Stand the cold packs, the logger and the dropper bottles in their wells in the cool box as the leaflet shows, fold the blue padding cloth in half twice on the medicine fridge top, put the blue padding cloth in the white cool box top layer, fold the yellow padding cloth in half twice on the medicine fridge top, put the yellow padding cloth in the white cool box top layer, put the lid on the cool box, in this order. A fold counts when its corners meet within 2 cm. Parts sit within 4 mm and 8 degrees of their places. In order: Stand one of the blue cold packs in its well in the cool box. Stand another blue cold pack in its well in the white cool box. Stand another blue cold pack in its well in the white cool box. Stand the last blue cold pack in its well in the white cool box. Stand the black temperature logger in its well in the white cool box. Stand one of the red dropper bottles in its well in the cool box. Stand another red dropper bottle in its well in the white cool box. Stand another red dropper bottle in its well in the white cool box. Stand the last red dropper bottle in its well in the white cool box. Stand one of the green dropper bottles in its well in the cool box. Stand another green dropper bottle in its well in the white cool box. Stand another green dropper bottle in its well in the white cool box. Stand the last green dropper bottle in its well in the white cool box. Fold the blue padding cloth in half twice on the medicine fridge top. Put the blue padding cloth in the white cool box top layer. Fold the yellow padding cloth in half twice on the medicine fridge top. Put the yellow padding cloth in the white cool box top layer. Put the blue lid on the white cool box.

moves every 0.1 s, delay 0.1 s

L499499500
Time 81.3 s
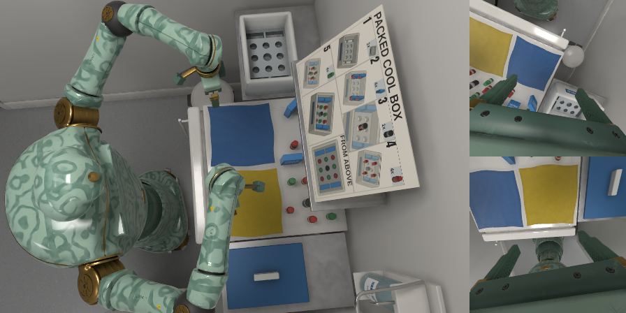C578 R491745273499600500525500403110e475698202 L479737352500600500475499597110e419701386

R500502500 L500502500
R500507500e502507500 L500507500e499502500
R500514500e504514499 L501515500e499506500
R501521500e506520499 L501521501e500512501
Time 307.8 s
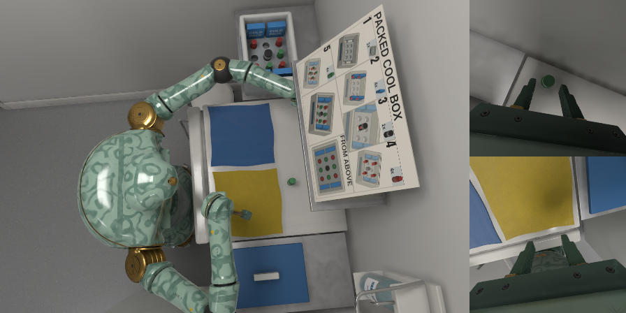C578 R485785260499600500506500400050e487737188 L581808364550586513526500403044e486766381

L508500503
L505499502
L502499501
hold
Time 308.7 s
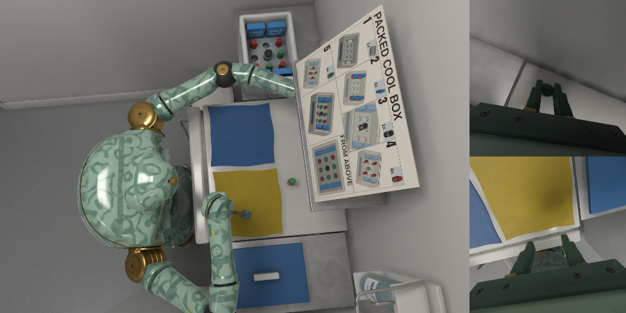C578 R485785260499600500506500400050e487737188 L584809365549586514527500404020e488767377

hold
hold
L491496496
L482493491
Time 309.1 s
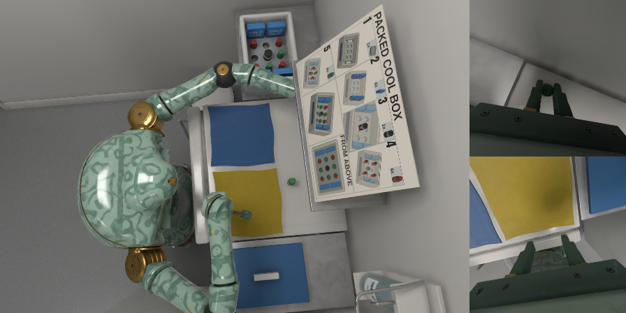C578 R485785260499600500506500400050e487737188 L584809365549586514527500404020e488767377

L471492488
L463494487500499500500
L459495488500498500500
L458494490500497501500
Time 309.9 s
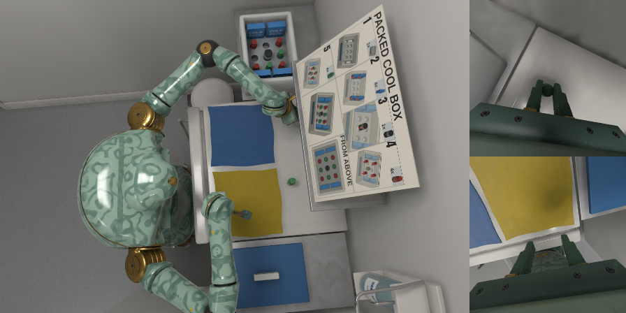C578 R485785260499600500506500400050e487737188 L555803356550585516531500405020e474761394

L460483499500496501500
L463478502500496501500
L465473504500496501500
L467470505500496501500
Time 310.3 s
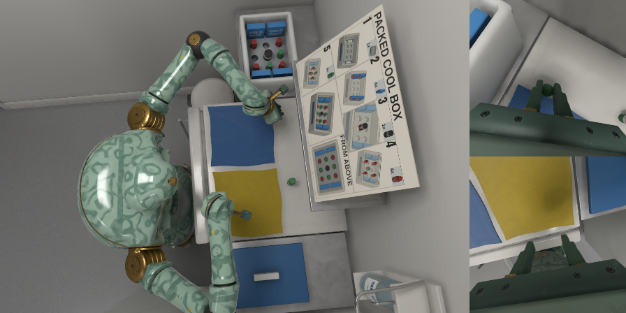C578 R485785260499600500506500400050e487737188 L539796355549585518535500406020e466757400

L469469506500495501500
L471469507500495501500
L474467512500494501500
L478467518500493501500
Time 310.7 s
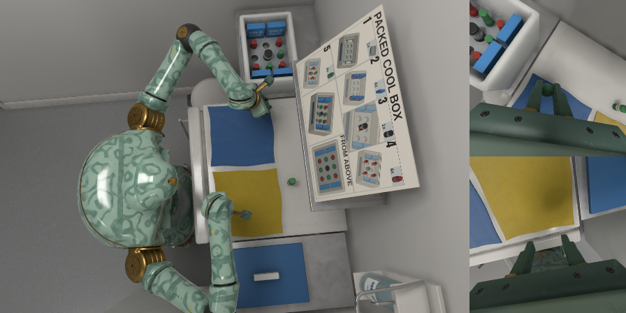C578 R485785260499600500506500400050e487737188 L528785357548585520540499408020e459751403

L484468525500492501500
L490470531500491500500
L495475536500490500500
L497481539501489500500
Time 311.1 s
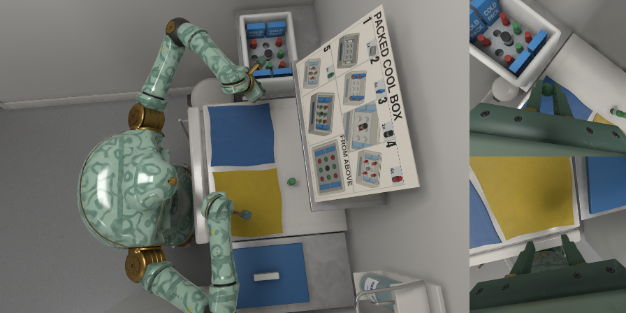C578 R485785260499600500506500400050e487737188 L520771369545586526551499414020e451747405

L500488542501488500500
L502493543501488500500
L504496544500488500500
L504497544500489500500
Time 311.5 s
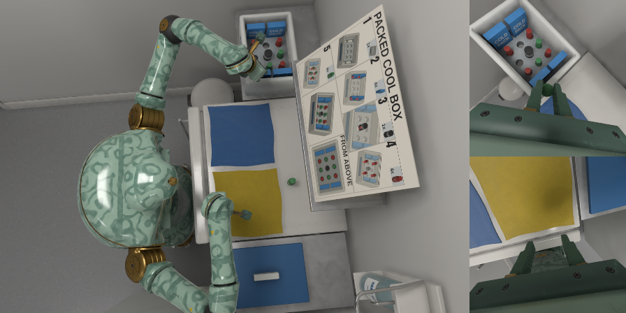C578 R485785260499600500506500400050e487737188 L520766386539586533565500424020e446747407

L504498544500489500500
L506498544501488500500
L508500543501487500500
L511502542501486499500
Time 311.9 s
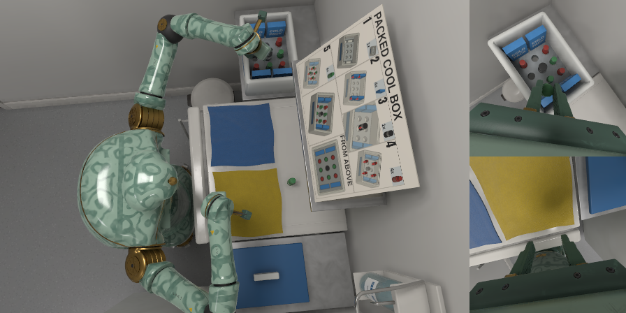C578 R485785260499600500506500400050e487737188 L522766403534586538575500434020e444749409

L513503541501486499500
L514504540501486500500
L513508539500485500500
L512513535500485499500
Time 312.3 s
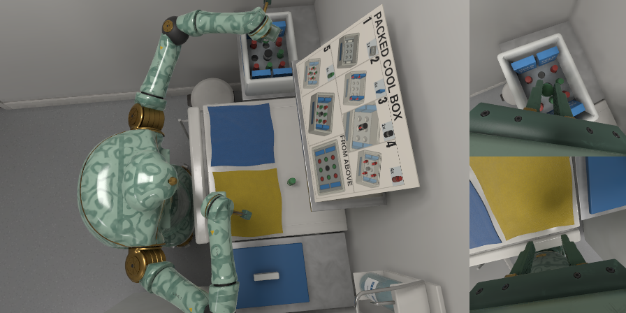C578 R485785260499600500506500400050e487737188 L528768422524586545588500452020e448749407

L508521525501487499500
L503525514501490500500
L500522507501493500500
L499516503500495500500
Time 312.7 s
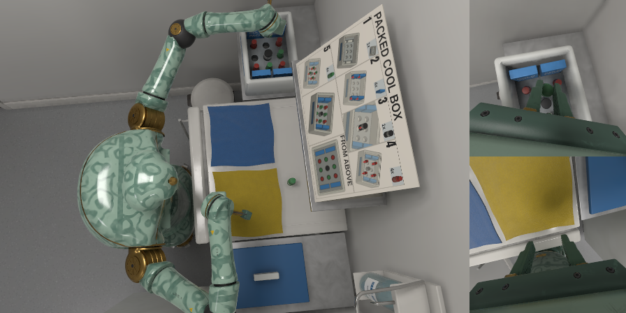C578 R485785260499600500506500400050e487737188 L530777431516586549595500468020e453751406

L499514501
L499516501
L499517502
L499517502
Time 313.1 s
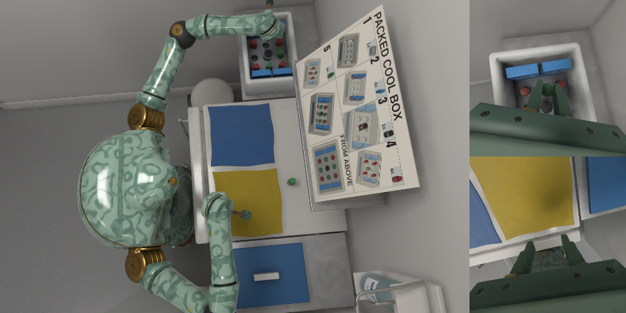C578 R485785260499600500506500400050e487737188 L530784432514586549596500471020e453755407

L500516501
L499517501
L499517501
L499515501
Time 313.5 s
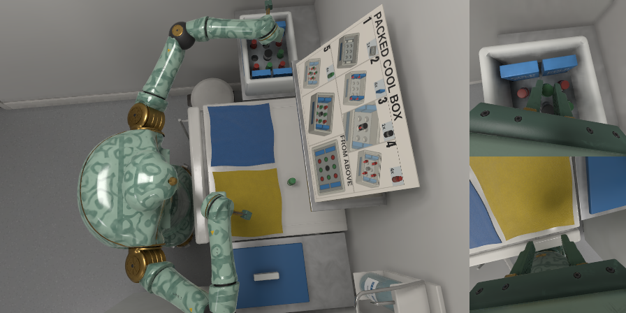C578 R485785260499600500506500400050e487737188 L530790433515586549596500471020e452758409

L499509501
L499503500
hold
hold
hold
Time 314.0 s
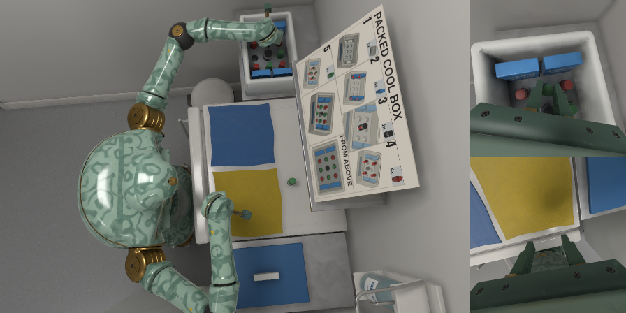C578 R485785260499600500506500400050e487737188 L530795433515586549596500471020e451760410

L499500500
L498501500
Le499498500
L499501500
L500502499
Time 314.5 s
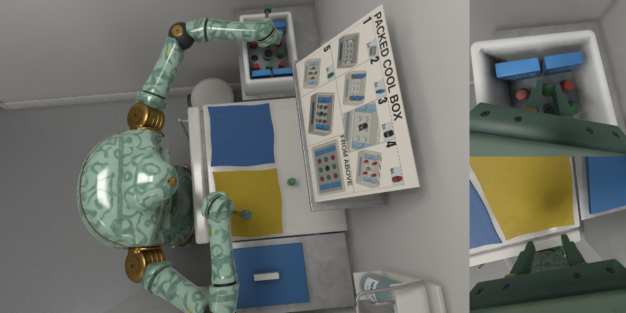C578 R485785260499600500506500400050e487737188 L530795433515586549596500471020e451760410

L500504499
L500503500
L499502500
L499502500
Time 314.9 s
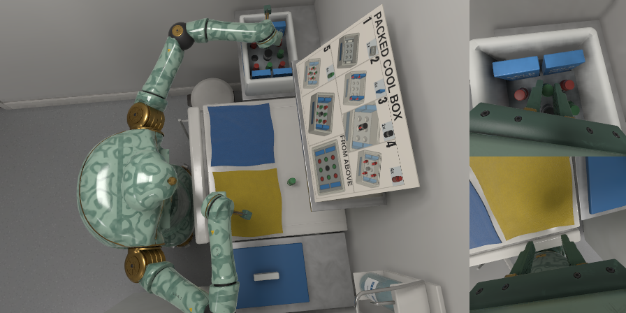C578 R485785260499600500506500400050e487737188 L530797433515586549596500471020e451761410

L499503500
L499503500
L499503500
L500502500
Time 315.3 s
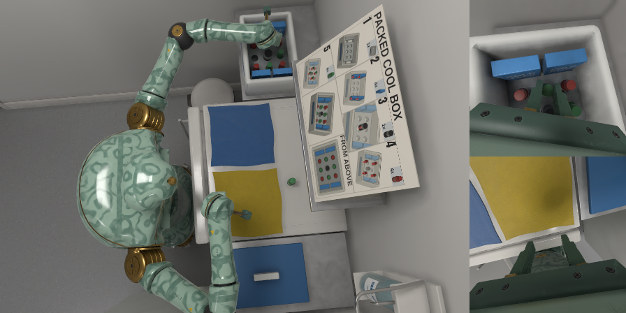C578 R485785260499600500506500400050e487737188 L529798433515586549596500471020e450761410

L500502500
L500503499
L499503499
L499503500
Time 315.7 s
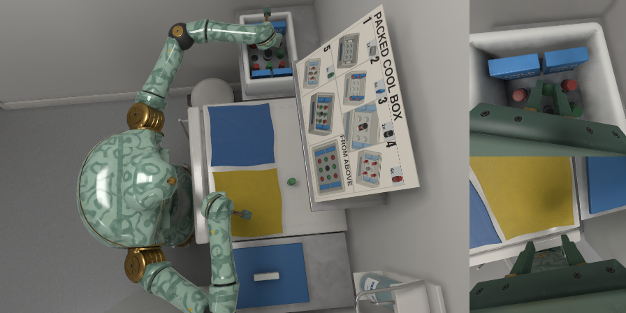C578 R485785260499600500506500400050e487737188 L530800433515586549596500471020e450762410

L499502500
L499503500
L499503500
L500503500
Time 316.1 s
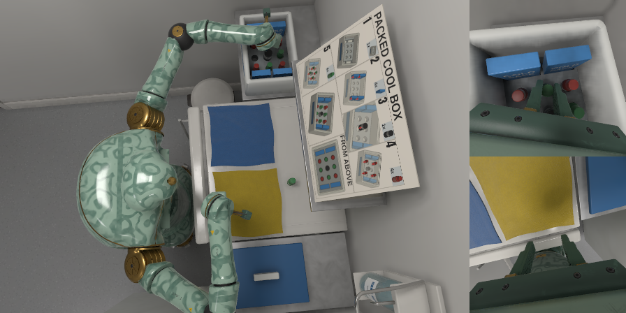C578 R485785260499600500506500400050e487737188 L529802433515586549596500471020e450762410

L500503500
L499503500
L499502500
L499502500
